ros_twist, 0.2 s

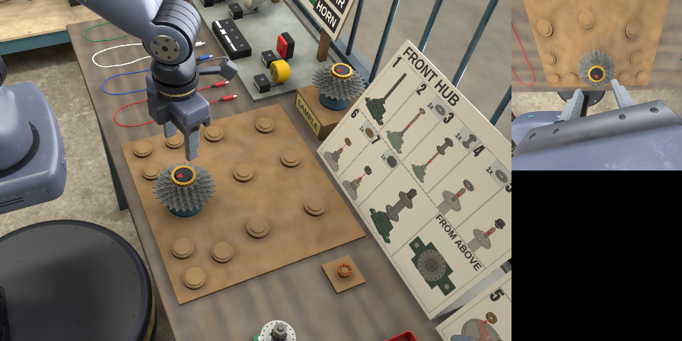R 369 -190 180, 1 0 -100, 28 -96 0, 54. Base. Camera 213 -766 828, 30 56 -77, 92 -40 7

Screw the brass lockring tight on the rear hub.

twist: {linear: {x: 0.003, y: 0.001, z: 0.015}, angular: {x: 0.00, y: 0.00, z: 0.00}}
gripper: {position: 0.054}
cmd_vel: {linear: {x: 0.000, y: 0.000}, angular: {z: 0.00}}
